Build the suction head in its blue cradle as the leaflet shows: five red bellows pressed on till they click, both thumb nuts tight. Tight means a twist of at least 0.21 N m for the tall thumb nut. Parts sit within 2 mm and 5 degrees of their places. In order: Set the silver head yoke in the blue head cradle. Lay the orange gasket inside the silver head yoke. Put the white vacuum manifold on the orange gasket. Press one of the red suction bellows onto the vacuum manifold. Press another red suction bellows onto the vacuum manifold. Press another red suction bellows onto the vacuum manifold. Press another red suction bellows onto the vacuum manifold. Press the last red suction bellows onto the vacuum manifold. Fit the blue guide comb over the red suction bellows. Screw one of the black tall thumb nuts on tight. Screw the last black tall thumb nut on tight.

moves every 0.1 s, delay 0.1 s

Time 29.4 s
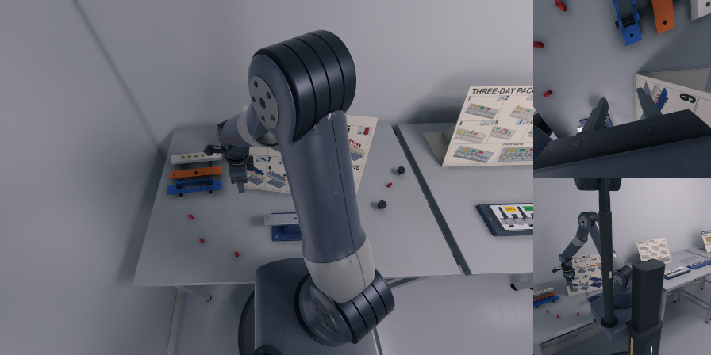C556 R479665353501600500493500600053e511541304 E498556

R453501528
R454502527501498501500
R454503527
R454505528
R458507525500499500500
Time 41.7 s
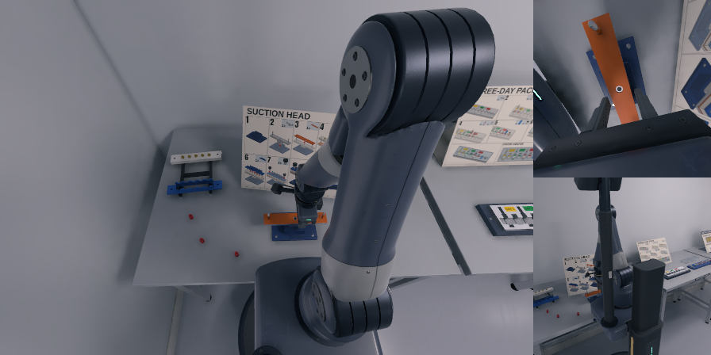C556 R529672322500600500498500600046e533533296 E498556

R493484504
R485484509
R472487517
R460490525500499500500
R455494528
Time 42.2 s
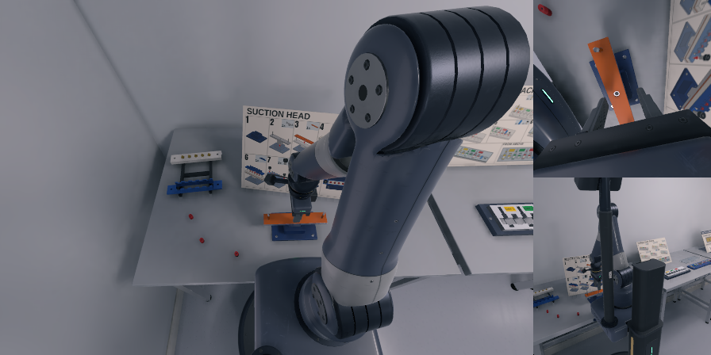C556 R522665327500600500498500600054e531530289 E498556

R453497529500499500500
R453498529500498501500
R453499529
R453499530500499501500
R454500530500499500500
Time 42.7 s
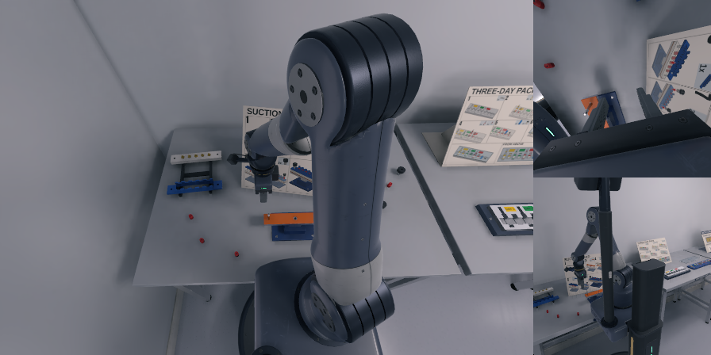C556 R497663343500600500495500600054e519536298 E498556

R454500530501498500500
R454500531501498501500
R455500532
R456501533500499501500
R456502533500498501500
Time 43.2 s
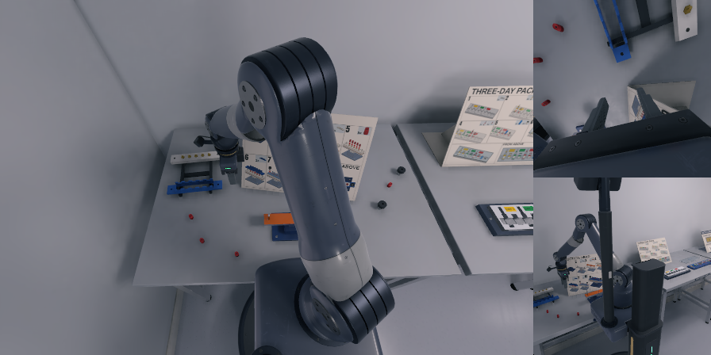C556 R469663362500600500492500600054e503549311 E498556

R457502534
R458502536
R460503537501499500500
R462505539501498500500
R466508538
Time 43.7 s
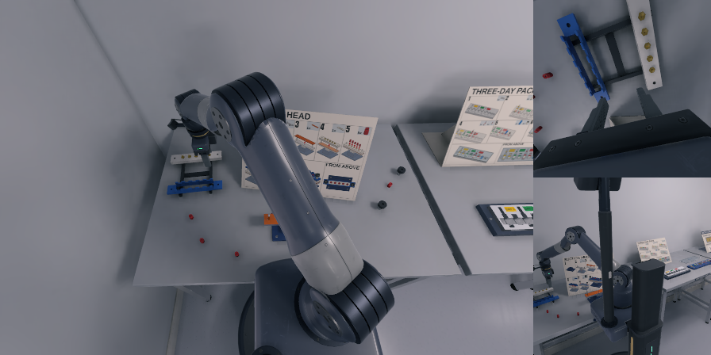C556 R446666381501600500490501599054e491570322 E498556

R476510532
R485512524
R494510513
R499510505500499501500
R500506501
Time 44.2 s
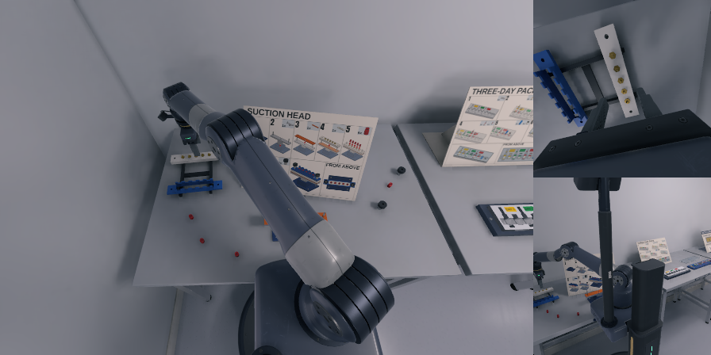C556 R437671394501600500489501599054e486588329 E498556

R501504500
hold
hold
hold
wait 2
R501498498
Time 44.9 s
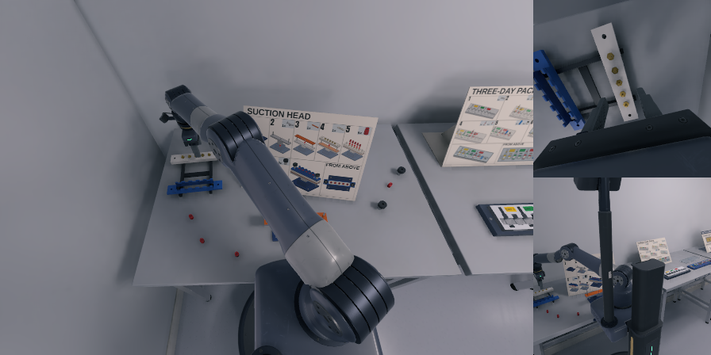C556 R437674395500600500488501599054e486590330 E498556

hold
hold
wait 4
R502510499
R502521499
R501524499501501500500
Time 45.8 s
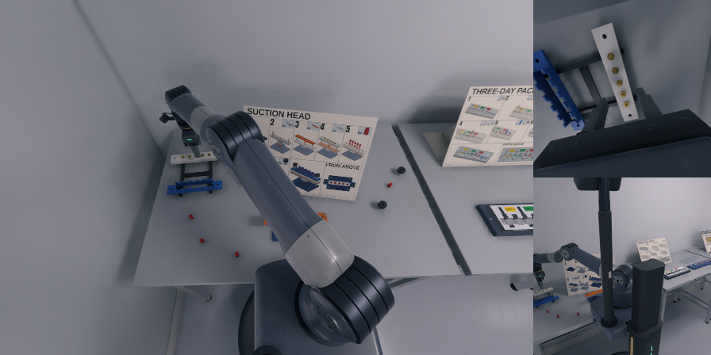C556 R437677395500600499488501599054e485592330 E498556

R501519499
R501513499
R501508499
hold
hold
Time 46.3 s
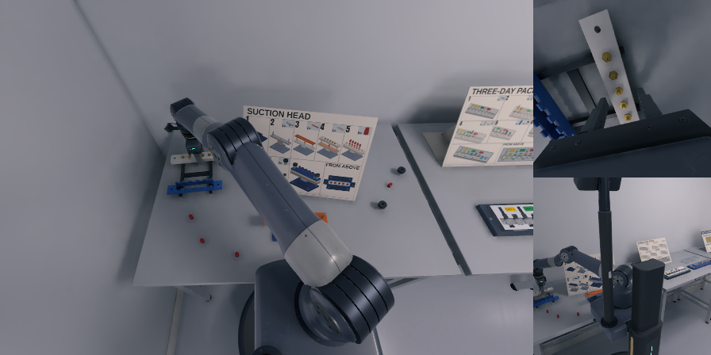C556 R437685394500600500489500599054e485595331 E498556

R501498499500500500460
R501499499500500500460
R501499499500500500460
R501499499500500501460
hold
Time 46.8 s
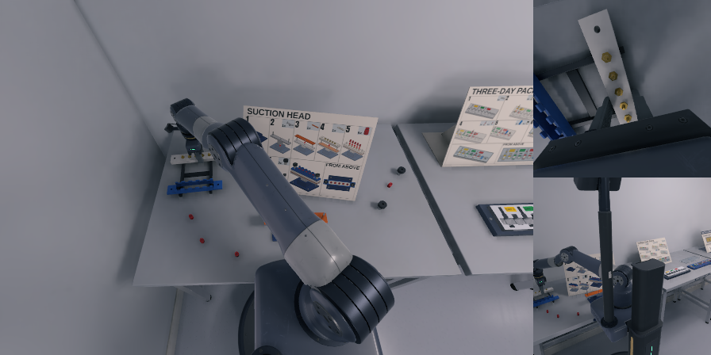C556 R437685394500600500489500599036e485595331 E498556

hold
hold
hold
R501493499
R501486499
R500478496500500500500
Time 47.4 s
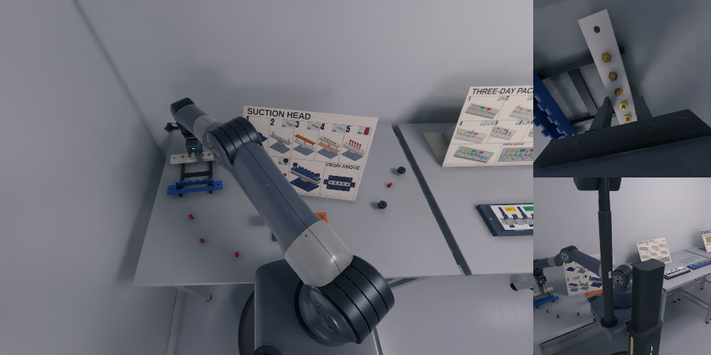C556 R437683394500600500489500599035e485594331 E498556

R501474491
R505469478
R510466465500501500500
R518470458
R526477456
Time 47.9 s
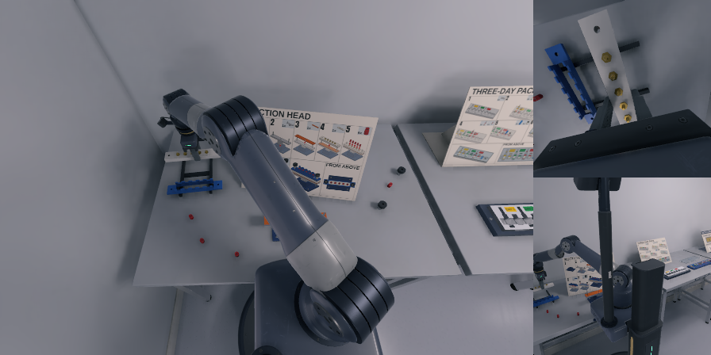C556 R441667381500600501490499599035e489570321 E498556

R533483457499501500500
R537485459499502500500
R540488462
R543489463500501500500
R545491466500501500500
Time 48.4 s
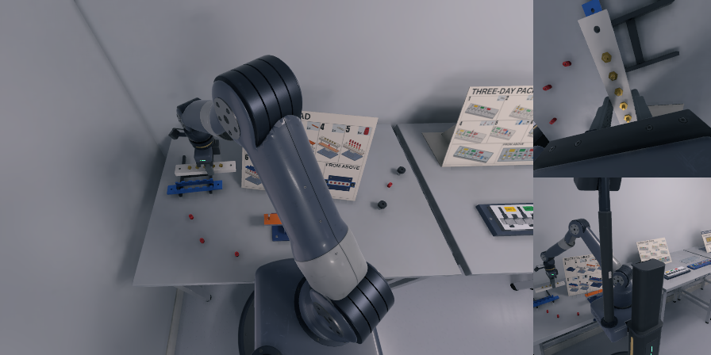C556 R458661362499600500492500600035e499551310 E498556

R545491469500502499500
R547492470
R548493471499501500500
R549493472499501500500
R549494474
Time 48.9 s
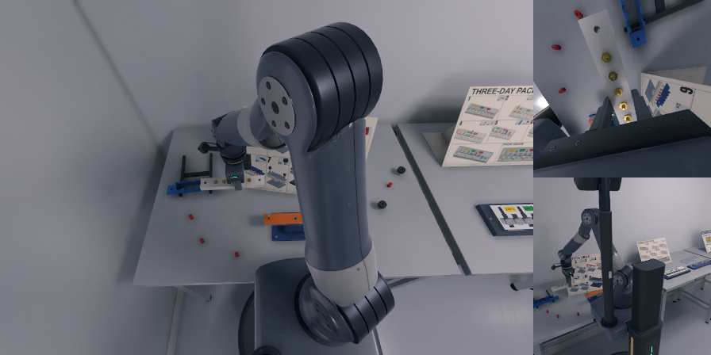C556 R485656343499600500494500600035e517535294 E498556

R550495475500501500500
R550495476500502500500
R550496476
R551497477500501499500
R550499478500501499500
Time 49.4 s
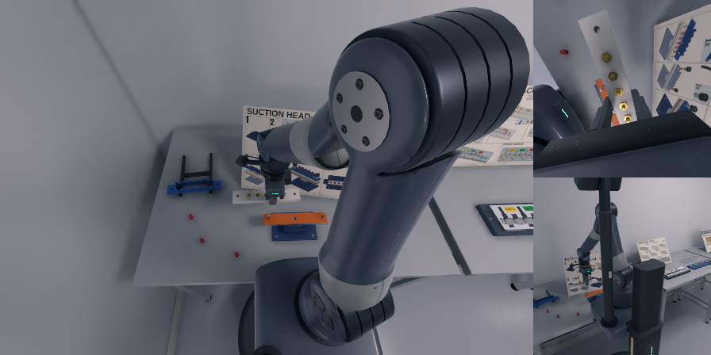C556 R512654330499600500497500600035e531528281 E498556

R547501479500501499500
R538505483
R526508488
R514509494
R506509498
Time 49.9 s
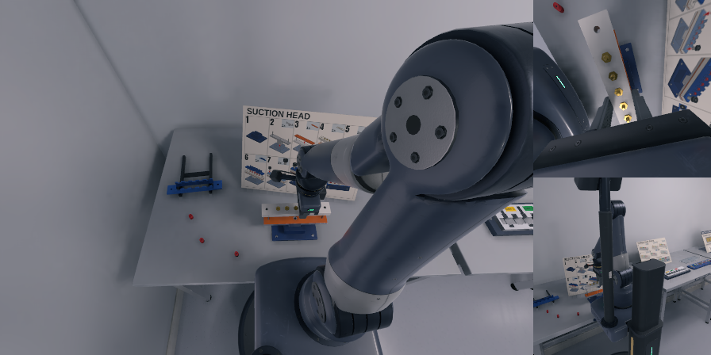C556 R529657322500600500497500600035e536527276 E498556

R502507500
R501504500
R500501500
hold
hold
hold
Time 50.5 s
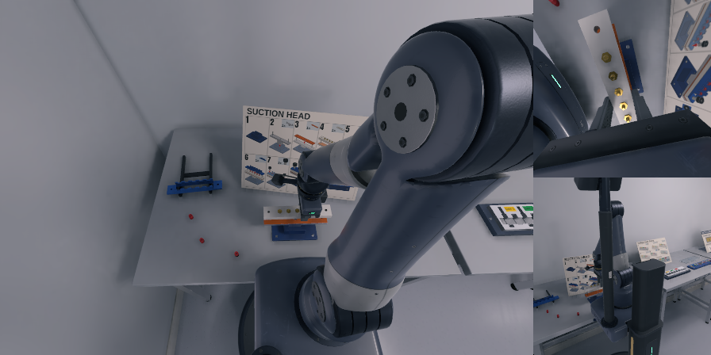C556 R529660322500600500497500600035e535528279 E498556

hold
hold
R500500500
R500500501
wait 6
R501501500500501500500
R501503500
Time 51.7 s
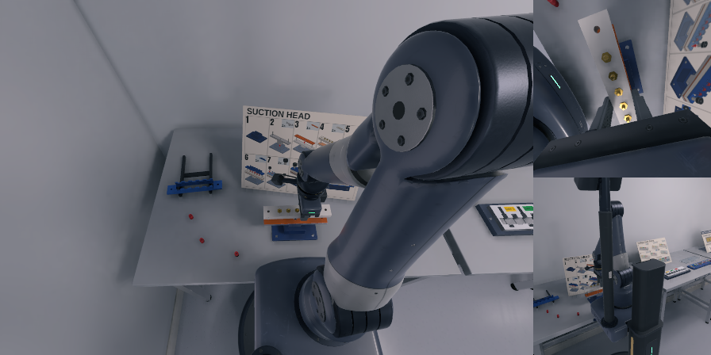C556 R529660322500600500498500600035e535528280 E498556

R501504500
R500504500
R500505500497500500500
R500505500493500500500
R501505501492500500500
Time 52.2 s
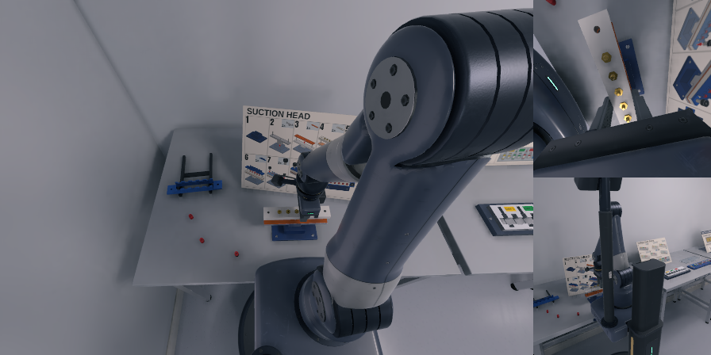C556 R529663322500600495498505600035e535529286 E498556

R501506501494500500500
R500506501
R500506500
hold
hold
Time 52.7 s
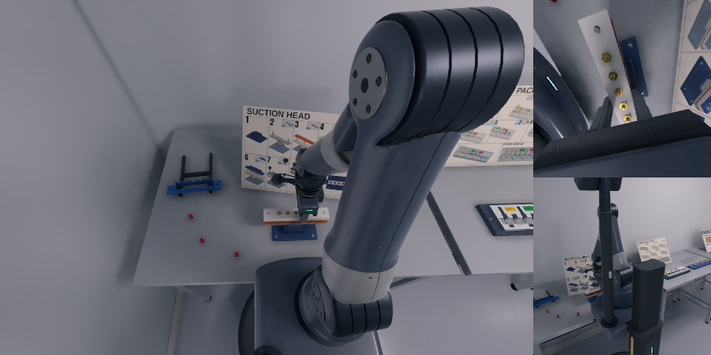C556 R529666322500599489498511599035e534531292 E498556

hold
R501501500503500501500
R501503499506500501500
R500505499507500500500
R500507499507500500500
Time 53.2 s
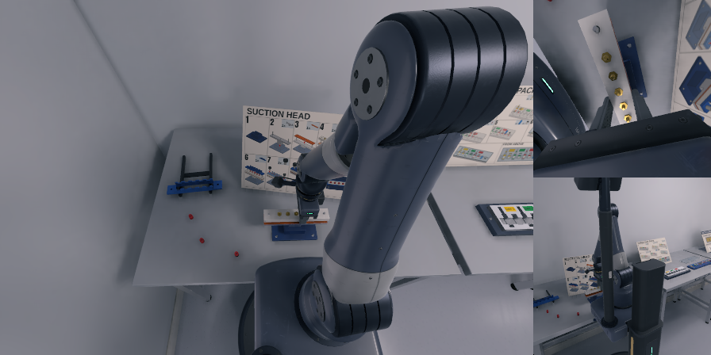C556 R529667322500600495498505600035e534531291 E498556

R500507499
R501505499
R501504500
R500504499
hold
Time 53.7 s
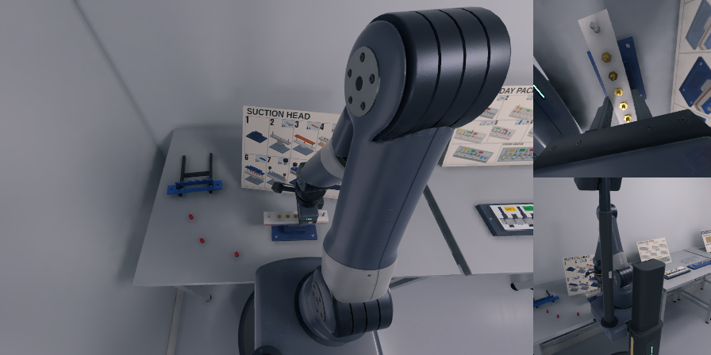C556 R529671322500600500498500600035e533532294 E498556

hold
R500502499
R500501499
hold
hold
R500501499500500500511
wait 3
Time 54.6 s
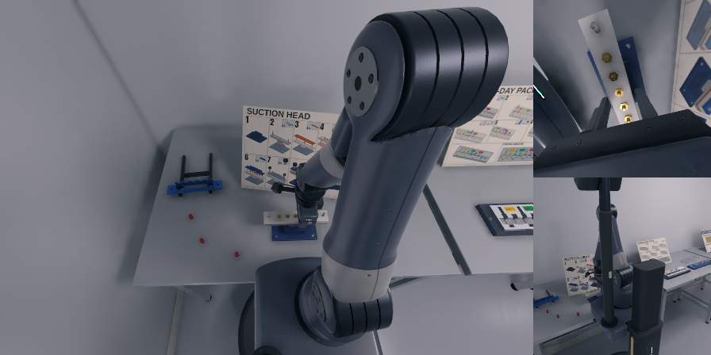C556 R529671322500600500498500600046e533532294 E498556

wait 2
R501496500
R501493500
R501489500
R500486500500501500482
R496483497500503500500
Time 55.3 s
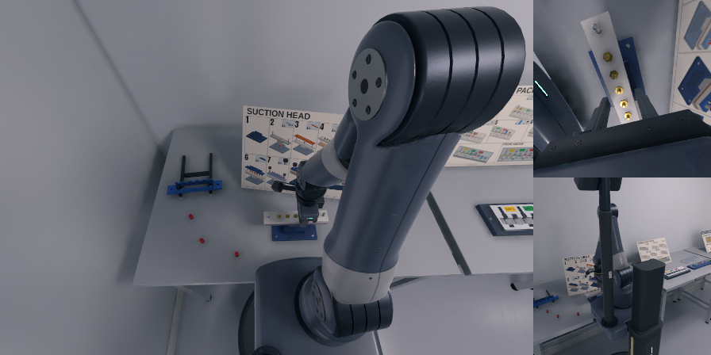C556 R529668322500600500498500600046e534531290 E498556

R490483494500507499500
R478488489500512498500
R467494484499518497500
R460500479499523497500
R457504478499526497500
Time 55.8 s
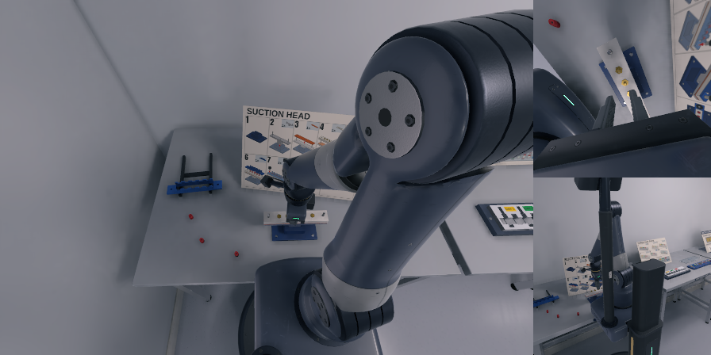C556 R520661318503600500516500599028e531528280 E498556

R456507477498528497500
R456508477497528497500
R456509477496528497500
R456511477496528497500
R459514478496525498500
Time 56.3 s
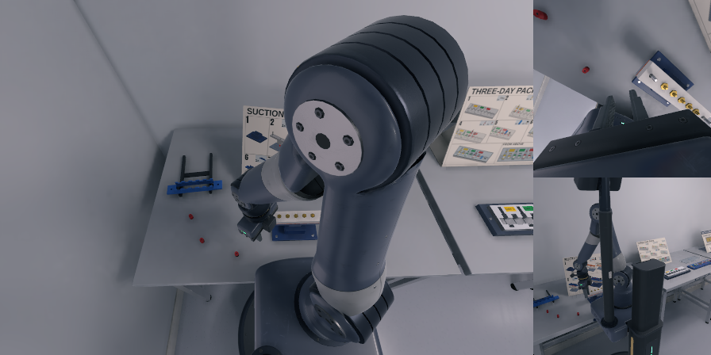C556 R496665306509599493562499579028e518530282 E498556

R465516481497521499500
R475517487498515500500
R486517493498509500500
R495514497498505500500
R499509499499503500500
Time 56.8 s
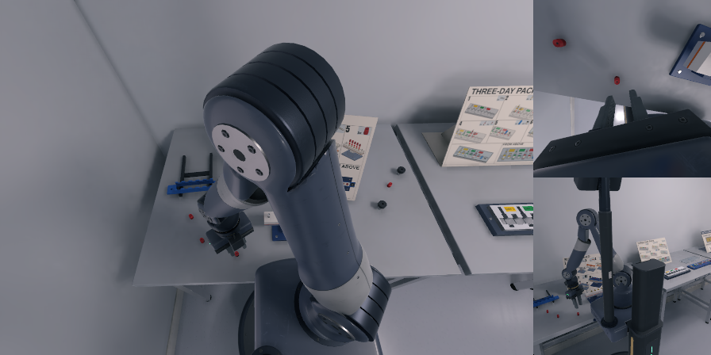C556 R480674298510598486585499553028e501538287 E498556

R501506500
R501504500
hold
hold
hold
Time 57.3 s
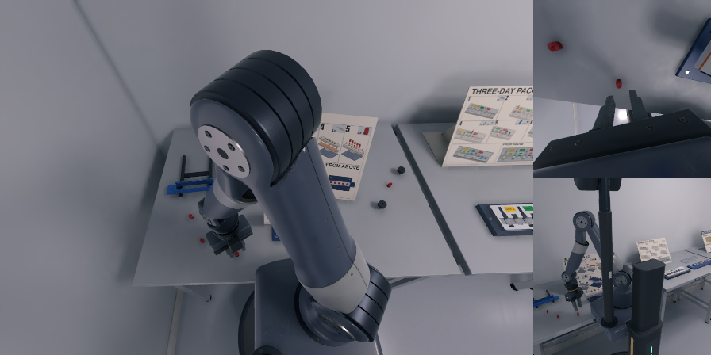C556 R480676298509598485586500552028e499539288 E498556

hold
hold
R502500500
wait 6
R497510501
R494521502
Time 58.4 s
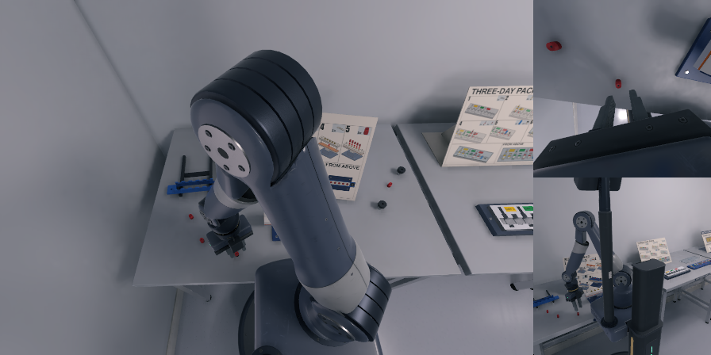C556 R479678298509598485586500552028e498540290 E498556

R496523502
R499520501
R501513500
R501507500
R501503500
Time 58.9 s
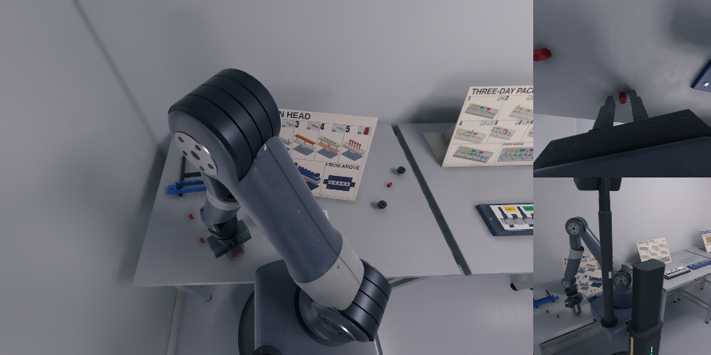C556 R478687298509598485586500552028e490547295 E498556

hold
hold
R501500500500500501472
hold
hold
hold
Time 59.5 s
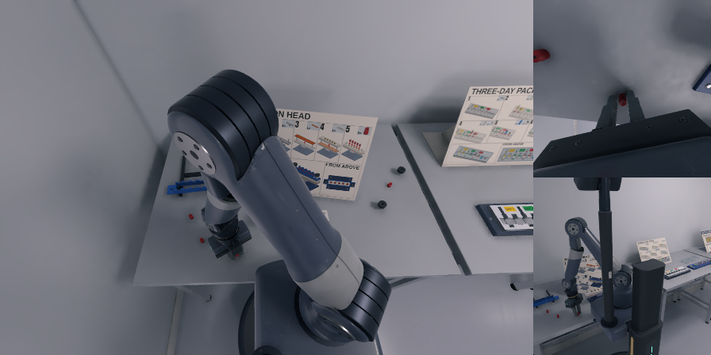C556 R478688299509598485586500552013e490547295 E498556

hold
hold
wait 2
R501493500
R501487500500499500500
R502480500500496500500
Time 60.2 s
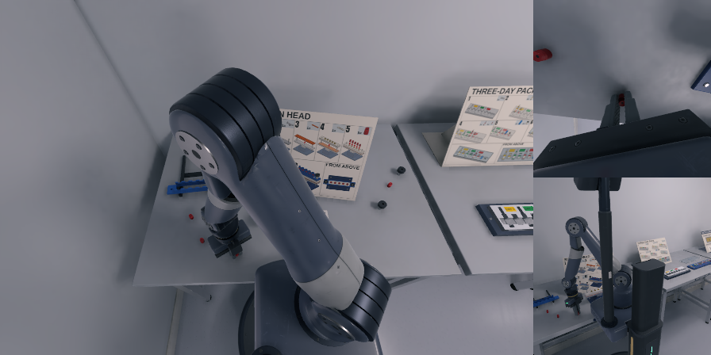C556 R478685299509598485585500552012e492545294 E498556

R504475501500491500500
R511467506500483500500
R519461512501476500500
R529464519501472499500
R536470523500469499500
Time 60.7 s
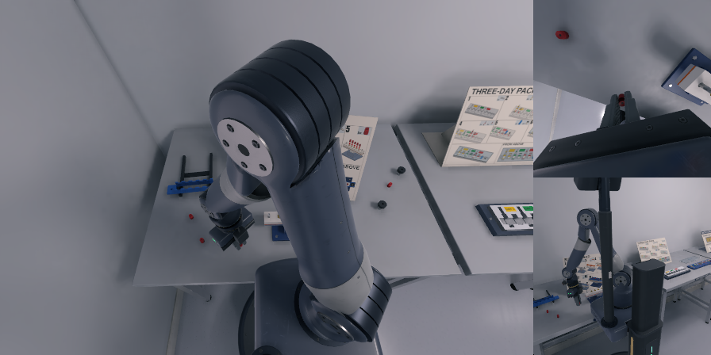C556 R486668304513599490562500578012e509534285 E498556

R538477526500468499500
R540480527501468499500
R540484527501471499500
R539488527501474499500
R530498521501481499500
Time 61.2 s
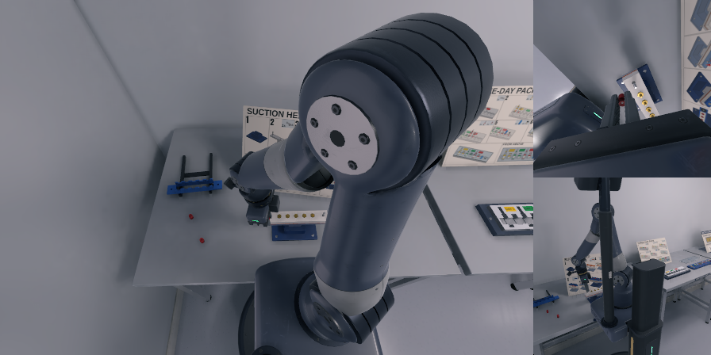C556 R505658316516599497516500599012e522529281 E498556

R520506514500487499500
R510510507500493500500
R504509502500496500500
R501506500
R500504500
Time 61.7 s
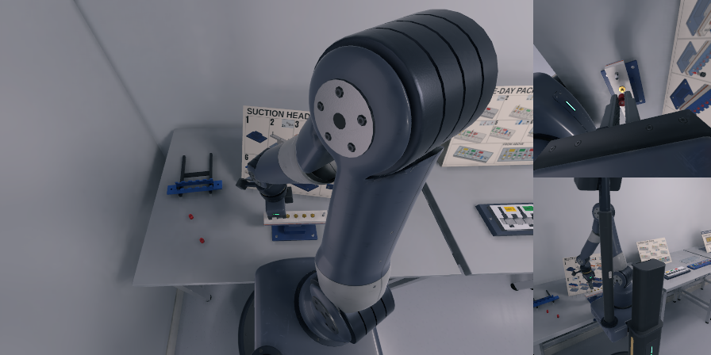C556 R512661321517599500498500600012e524530285 E498556

hold
R501501500
hold
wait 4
R500501500
R500503500501500501500
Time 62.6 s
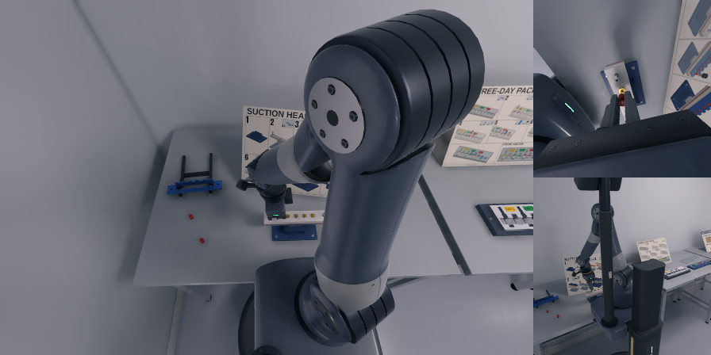C556 R512662322517599500498500600012e524530285 E498556

R501504500
R502504500
R501504500
R500504500
R501504499
